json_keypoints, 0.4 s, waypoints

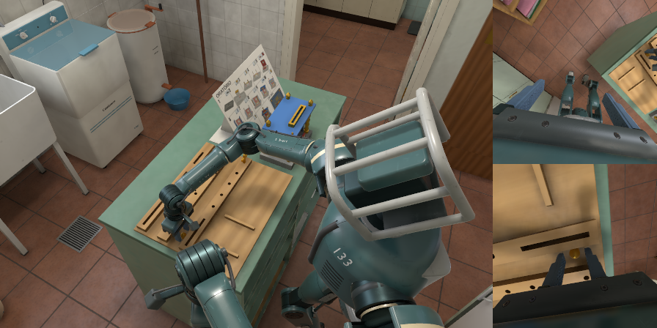R 525 -257 37, 0 0 -100, 51 86 0, 38. L 391 145 400, 0 0 -100, 0 -100 0, 110. Base. Camera 331 391 1108, -3 -66 -75, -100 5 -1
{"right": {"points": [525.9, -256.7, 157.0, 510.8, -281.8, 37.1, 540.2, -232.3, 36.9]}, "left": {"points": [390.9, 144.9, 520.2, 391.2, 79.8, 400.2, 390.9, 209.8, 400.1]}, "base": [0.0, 0.0, 0.000]}

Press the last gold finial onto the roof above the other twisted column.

{"right": {"points": [525.1, -256.8, 147.0, 511.2, -282.0, 27.0, 539.8, -232.0, 27.0]}, "left": {"points": [390.9, 144.7, 520.4, 391.1, 79.6, 400.4, 390.9, 209.6, 400.3]}, "base": [0.0, 0.1, 0.000]}
